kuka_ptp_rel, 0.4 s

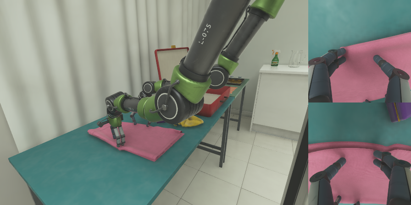R joints -10 21 63 10 -45 164, 647 -109 34, 0 0 -100, -93 -36 0, 66, tips 0 -42 146, 12 41 146, -12 41 147. L joints -11 20 64 10 -45 165, 637 97 31, 0 0 -100, 93 -38 0, 66, tips 0 42 146, 12 -41 146, -12 -40 147. Torso joints 708. Base. Camera 52 559 473, 56 -76 -33, -81 -58 -4

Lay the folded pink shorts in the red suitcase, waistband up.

R: PTP_REL {A1 0.04, A2 0.10, A3 -0.40, A4 0.07, A5 0.28, A6 -0.11}
R: GRIP(66.0)
L: PTP_REL {A1 -0.11, A2 0.07, A3 -0.18, A4 -0.10, A5 0.12, A6 0.15}
L: GRIP(66.3)
